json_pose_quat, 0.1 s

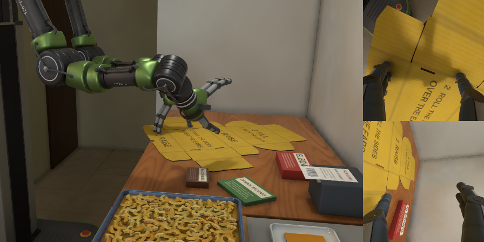R 704 -227 170, 61 77 -18, 11 14 98, 126, tips 0 -75 146, 12 74 147, -12 74 147. L 539 57 17, 0 -1 -100, 76 65 -1, 126, tips 0 76 145, 12 -73 147, -12 -73 147. Base. Camera 690 -1322 419, -9 96 -26, 99 10 3
{"right": {"position": [0.704, -0.227, 0.170], "rotation": [0.210, 0.249, 0.725, 0.607], "gripper": 0.126, "thumb": [0.000, -0.075, 0.146], "index": [0.012, 0.074, 0.147], "middle": [-0.012, 0.074, 0.147]}, "left": {"position": [0.539, 0.057, 0.017], "rotation": [0.003, 0.418, 0.909, -0.005], "gripper": 0.126, "thumb": [0.000, 0.076, 0.145], "index": [0.012, -0.073, 0.147], "middle": [-0.012, -0.073, 0.147]}, "base": [0.000, 0.000, 0.000]}

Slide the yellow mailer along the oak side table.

{"left": {"position": [0.522, 0.058, 0.011], "rotation": [-0.002, 0.453, 0.891, -0.004], "gripper": 0.117, "thumb": [0.000, 0.071, 0.147], "index": [0.012, -0.072, 0.148], "middle": [-0.012, -0.074, 0.147]}}
